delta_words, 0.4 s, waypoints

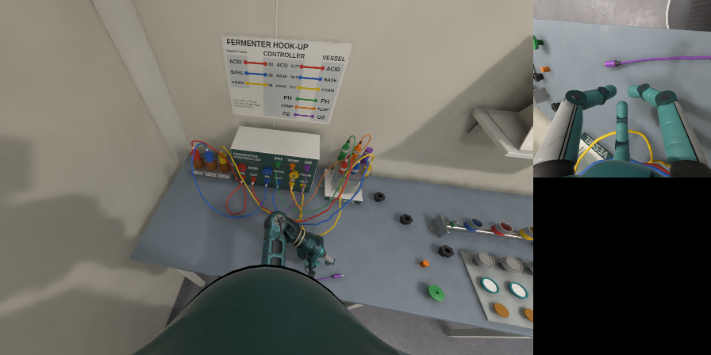R 197 749 210, 51 85 -13, -71 50 50, 20, tips 0 -19 152, 16 9 152, -16 9 152. Base. Camera 815, 0 79 61, 100 0 0

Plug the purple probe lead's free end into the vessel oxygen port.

R left 1 down 10 near 11 tipnear 12 ccw 5 tipright 6 open 1t500500500i500500500m499500500 B500500500
